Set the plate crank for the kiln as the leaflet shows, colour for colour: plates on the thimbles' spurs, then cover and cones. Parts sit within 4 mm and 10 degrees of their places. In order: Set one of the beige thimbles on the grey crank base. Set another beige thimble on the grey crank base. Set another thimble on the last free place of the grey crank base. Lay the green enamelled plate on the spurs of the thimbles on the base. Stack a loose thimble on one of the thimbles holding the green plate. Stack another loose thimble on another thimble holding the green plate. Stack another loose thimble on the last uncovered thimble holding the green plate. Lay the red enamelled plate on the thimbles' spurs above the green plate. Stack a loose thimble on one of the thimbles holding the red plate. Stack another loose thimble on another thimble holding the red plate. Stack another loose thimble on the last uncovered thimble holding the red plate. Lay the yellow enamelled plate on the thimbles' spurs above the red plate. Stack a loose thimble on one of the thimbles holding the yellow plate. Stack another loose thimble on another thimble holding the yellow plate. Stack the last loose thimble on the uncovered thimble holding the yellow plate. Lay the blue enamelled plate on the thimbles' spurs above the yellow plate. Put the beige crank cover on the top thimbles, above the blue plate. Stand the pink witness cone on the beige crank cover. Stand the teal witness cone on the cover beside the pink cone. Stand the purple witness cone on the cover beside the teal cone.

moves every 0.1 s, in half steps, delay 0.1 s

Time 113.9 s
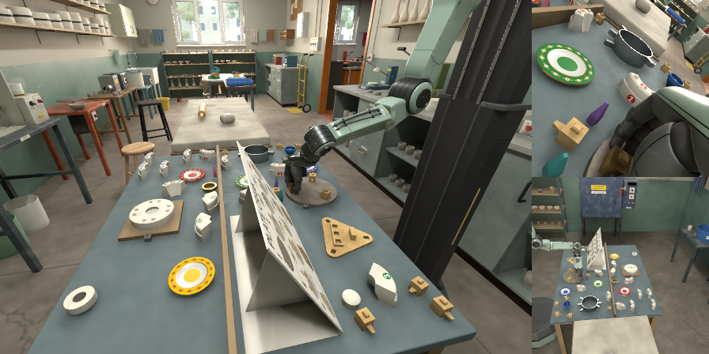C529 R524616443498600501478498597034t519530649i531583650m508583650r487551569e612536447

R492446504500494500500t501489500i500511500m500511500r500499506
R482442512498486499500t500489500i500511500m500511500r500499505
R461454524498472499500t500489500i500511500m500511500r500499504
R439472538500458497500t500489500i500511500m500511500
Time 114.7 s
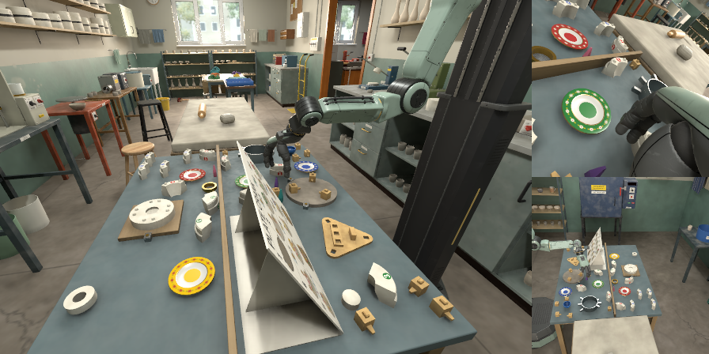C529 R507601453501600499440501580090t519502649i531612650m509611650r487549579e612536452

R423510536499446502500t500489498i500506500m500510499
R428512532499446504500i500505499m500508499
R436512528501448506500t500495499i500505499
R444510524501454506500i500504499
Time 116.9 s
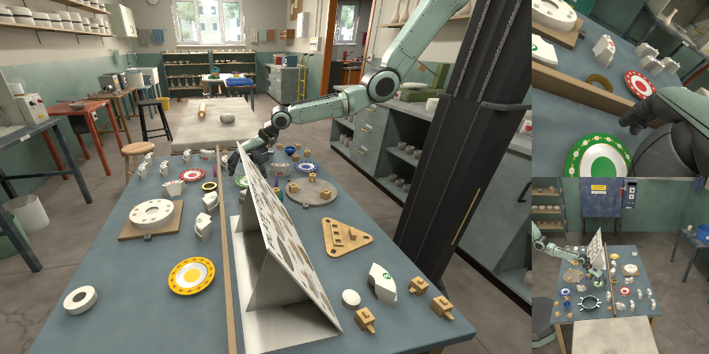C529 R480616466499600500402499519115t519487647i531625649m509626649r487549579e593529461

R500534500
R500514500
R504506498501500498500m500501501
R503506500
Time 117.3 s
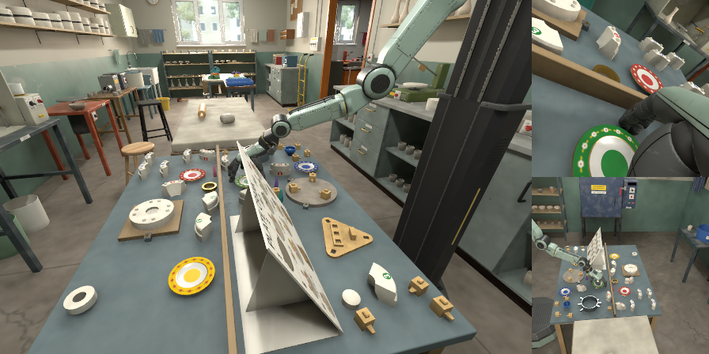C529 R480621466498600500402498519115t519487647i531625649m509626649r487549579e588527461

Rt501500500
Rt501506501i500498500m500498500
Rt500510501i500495501m500495500
Ri500494500
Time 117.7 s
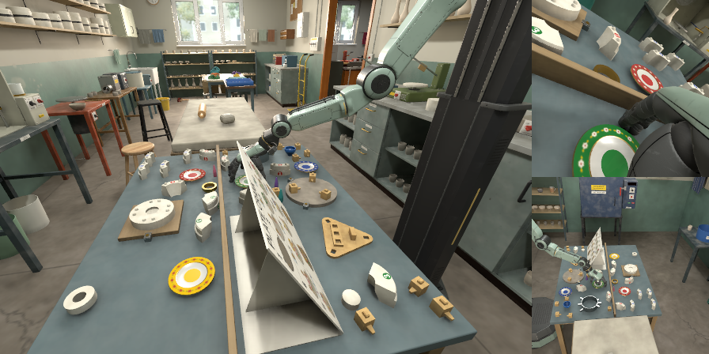C529 R480621466498600501402497519115t519488648i531623650m508625649r487549579e589527461

Rt500509501i500494500m500494500
Rt500504501i500495500m500493501
Ri500500501
Rm500493501
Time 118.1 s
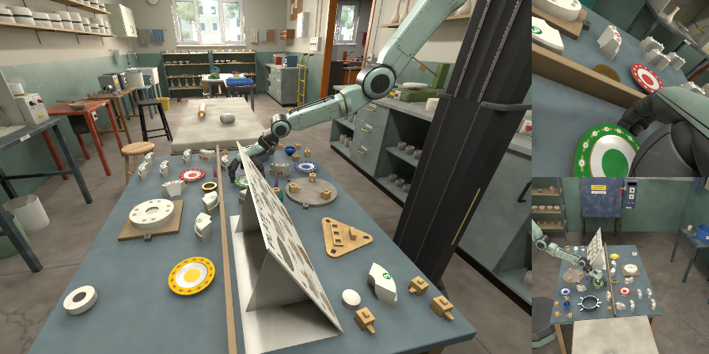C529 R479621466498600501402498519109t519492648i531618649m508622649r487549579e588527461

hold
Ri500501500
Rm500494501
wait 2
Rt500504501m500499500
Rt500513502i499496501m500495500r500500499
Rt501521503i499492502m500491501r500500496
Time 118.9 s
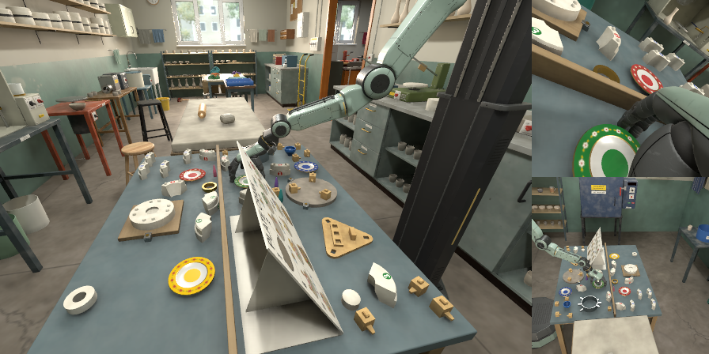C529 R479621466498600501402498519108t519492648i531621650m508619650r487549579e588527461

Rt501527502i499489502m500487500
Rr500500496
Rr500500497
Rr500500497
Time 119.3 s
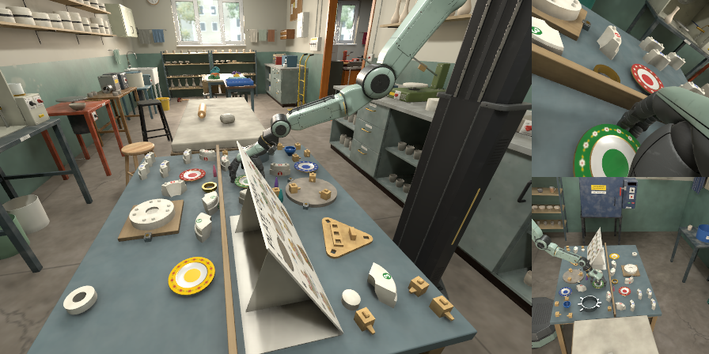C529 R480621466498600500402498519104t519495649i531618651m508618649r487549575e588527461

Rr500501497
hold
R503504500r500501497
R503488500
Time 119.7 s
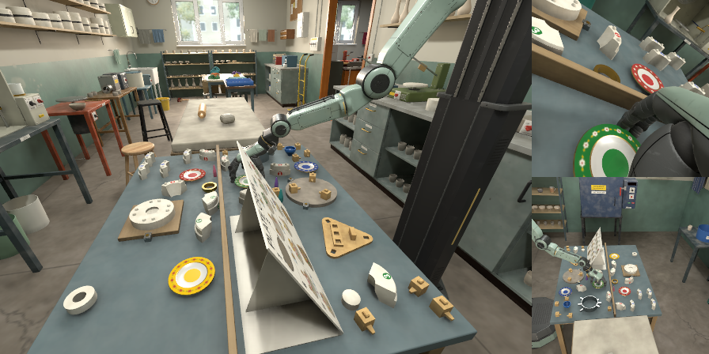C529 R479621466498600500402498519104t519495649i531618651m508618649r487549571e588527461

R503464500m500487501r500501497
R507438497499498502500
R515424496500494500500
R533430491500486500500t500523502r500501499
